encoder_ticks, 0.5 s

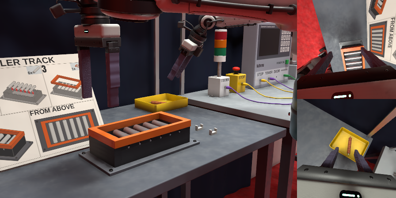R joints 106 62 -111 88 -96 55 -153, 624 -392 151, 52 2 -85, 4 -100 0, 60. L joints 96 35 -85 79 93 -99 -66, 538 209 183, 0 0 -100, 94 -35 0, 109. Torso joints 388. Base. Camera 92 747 331, 49 -84 -22, -87 -50 -1
3256,2748,786,3049,956,2675,310,60,3139,2449,1083,2952,3109,920,1300,109,388,0,0,2048

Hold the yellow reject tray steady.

done
